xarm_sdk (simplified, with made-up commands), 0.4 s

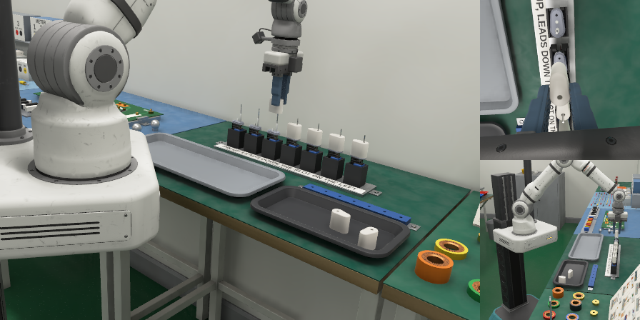R 515 360 963, -1 1 -100, 80 60 0, 21. Base. Camera 97 -739 1212, 27 90 -33, 96 -26 7
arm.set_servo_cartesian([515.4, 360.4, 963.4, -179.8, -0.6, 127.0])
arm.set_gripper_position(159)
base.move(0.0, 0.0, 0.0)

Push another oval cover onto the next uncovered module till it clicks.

arm.set_servo_cartesian([516.2, 360.3, 925.5, -179.8, -0.6, 127.4])
arm.set_gripper_position(113)
